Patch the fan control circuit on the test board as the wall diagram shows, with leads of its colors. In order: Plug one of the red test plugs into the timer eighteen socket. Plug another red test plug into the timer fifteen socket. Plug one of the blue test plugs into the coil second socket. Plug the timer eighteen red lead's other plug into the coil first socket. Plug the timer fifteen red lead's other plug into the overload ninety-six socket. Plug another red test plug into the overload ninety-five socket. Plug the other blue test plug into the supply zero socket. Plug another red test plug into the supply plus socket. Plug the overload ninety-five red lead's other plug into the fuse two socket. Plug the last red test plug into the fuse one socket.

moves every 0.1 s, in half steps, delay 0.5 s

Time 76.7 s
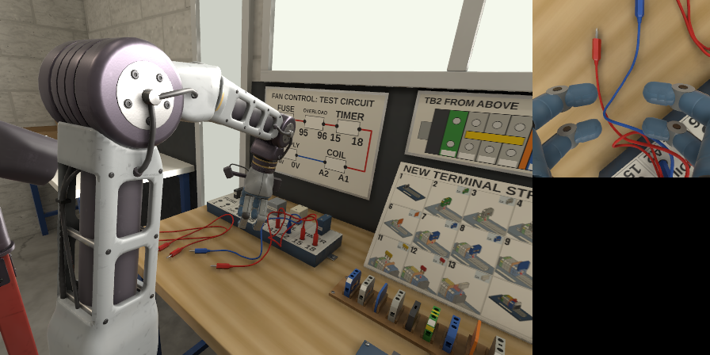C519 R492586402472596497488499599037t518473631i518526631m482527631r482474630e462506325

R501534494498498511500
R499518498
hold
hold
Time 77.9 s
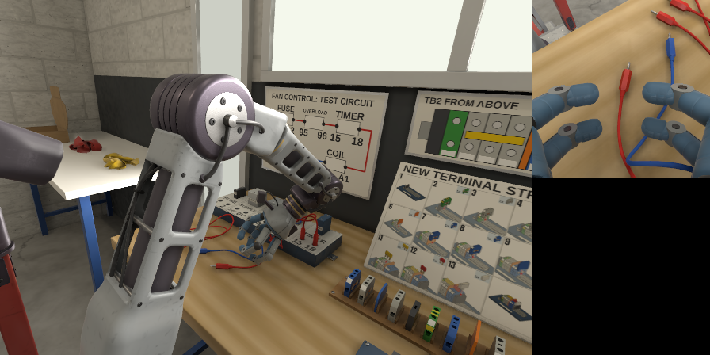C519 R490599393427567486481500598033t518476631i518525631m482525631r482475631e481512340

R473528496500510500500t500503500i500495500m500495500r500505500
R482522498t500504500i500495500m500495500r500505500
R490516499t500504500i500495500m500495500r500505500
Rt500504500i500495500m500495500r500505500
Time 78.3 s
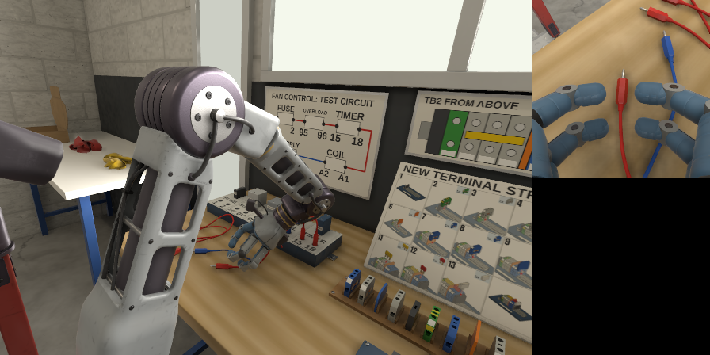C519 R485603392426567495493500600023t518480631i518519631m482520631r482480631e477510337

R497504499t500504500i500495500m500495500r500505500
Rt500504500i500495500m500495500r500505500
Rt500505499i500495499m500500501r500500501
R500504500t500505500i500495500m500501500r500499500
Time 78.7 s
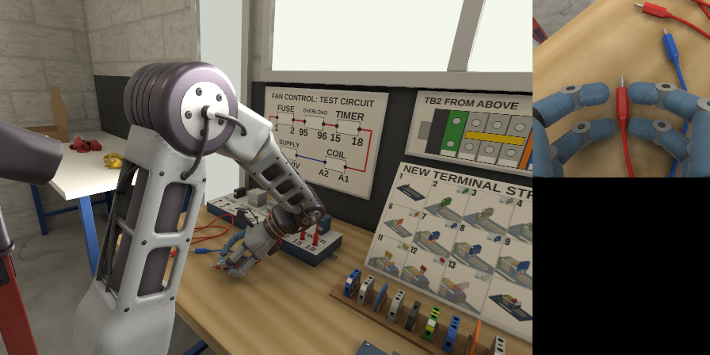C519 R479609392426567501502500600013t518484631i518513631m482513631r482487631e475509335

Rt500505500i500495500m500501500
Rt500505500i500495500m500501500
Rt500506499
hold
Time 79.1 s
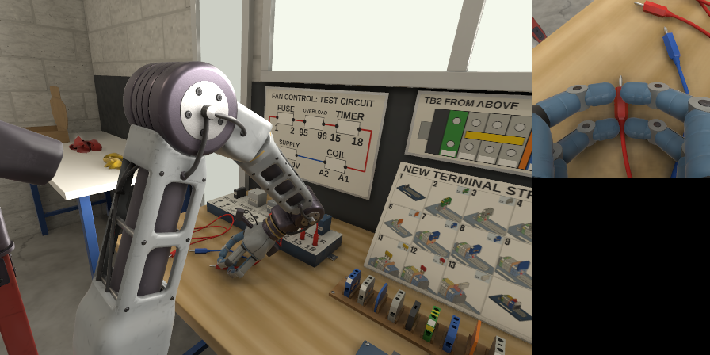C519 R479609392426567501502500600002t518489631i518507631m482510631r482490631e475509335

Rt500507498
Rt500504496i500492495m500497499r500503499
Rt500503496i500494495
Ri500493495
Rt500505496i500491495m500495498r500505498
R500500500
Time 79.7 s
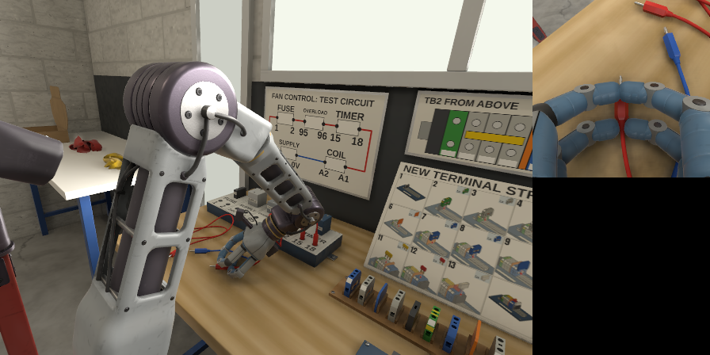C519 R479609392426567501502500600000t518494633i518506633m482510630r482490630e475509335

R500488500t500506497i500491495m500495498r500505498
R498470501499500498500t500507496i500490494m500494497r500506497
R494442506500500493500i500489494m500493497r500507497
R489420512500502486500t500508495i500488493m500492496r500507496
R483410526499508469500r500508496
R477416537497516456500t500509495i500487492m500491495r500509495
R475432545496524447500t500509494i500486491m500490494r500510494
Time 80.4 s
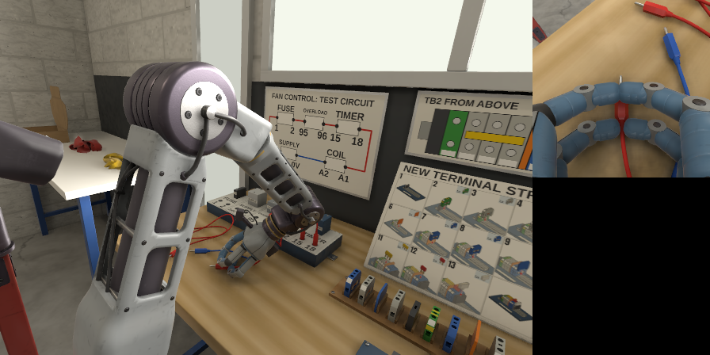C519 R479608392426567501502500600000t518493632i518504632m482509630r482491630e475509335

R481452547493530447500t500510494i500485491m500489494r500511494
R487468549491530446500t500510493i500484490m500488493r500512493
R493478550488528446500t500511493
R501484555486518442500i500483489m500487492r500513492
